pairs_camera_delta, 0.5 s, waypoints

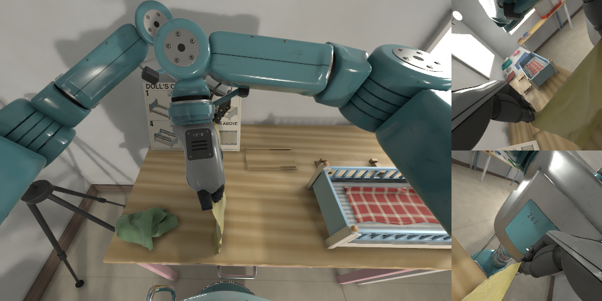R -25 80 318, 0 66 75, 14 74 -66, 0, tips 16 42 125, 21 51 126, 6 46 125. L -26 -87 462, 0 66 75, -100 1 0, 0, tips 15 -45 125, 22 -51 126, 5 -47 126. Base. Head 0 49. Camera 1419, 0 -66 -75

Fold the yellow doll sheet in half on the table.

R: position x=+36 y=+19 z=+22 rotation rx=+0.0 ry=+0.0 rz=-0.1 grip=+1 thumb thumb_x=+2 thumb_y=+30 thumb_z=-15 index index_x=-3 index_y=-21 index_z=-10 middle middle_x=-1 middle_y=-9 middle_z=-5 | L: position x=+37 y=+19 z=+22 rotation rx=+0.1 ry=+0.0 rz=+0.0 thumb thumb_x=+6 thumb_y=-39 thumb_z=-21 index index_x=-4 index_y=+27 index_z=-14 middle middle_x=+1 middle_y=+13 middle_z=-8
